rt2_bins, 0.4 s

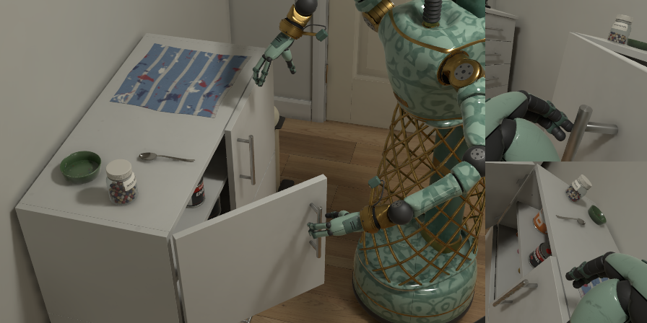R 436 -125 955, 0 0 -100, 100 0 0, 81, tips 13 -10 103, 18 89 104, 3 90 105. L 517 224 768, 18 -85 -50, -98 -21 0, 43, tips 13 -12 104, 18 -67 105, 3 -67 105. Camera 1270 1394 2129, -33 -69 -64, -88 46 -5

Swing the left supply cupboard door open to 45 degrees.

0 128 128 128 128 128 128 0 128 128 128 128 128 128 128 128 128 105 168 144 128 128 128 118 128 128 128 128 128 128 128 128 128
